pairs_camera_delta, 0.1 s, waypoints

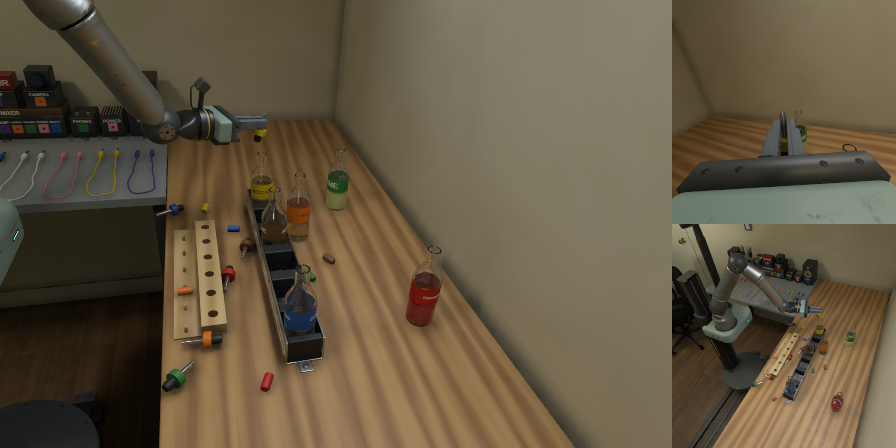R -177 -235 1090, 81 -15 57, 57 48 -67, 8. Base. Camera 655, 9 -84 -53

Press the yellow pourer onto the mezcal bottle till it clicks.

position x=-2 y=+3 z=+11 rotation rx=+7.1 ry=+5.5 rz=-8.5 grip=-7 | base forward=+0 left=+0 turn_left=+0.0
